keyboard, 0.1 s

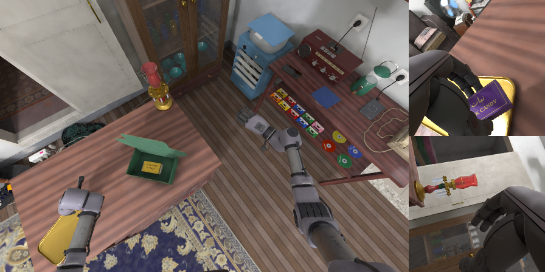R 197 753 397, -31 50 81, -82 -57 4, 50, tips 15 14 124, 23 79 125, 5 79 125, -14 79 122, -35 80 109. L -589 853 -1, 0 100 0, 98 0 20, 41, tips 15 -18 124, 23 -74 126, 5 -74 125, -13 -74 122, -33 -69 109. Base. Camera 925, 0 93 36, 100 0 0

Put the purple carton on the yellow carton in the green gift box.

L> d19 r8 w12 e7 x15
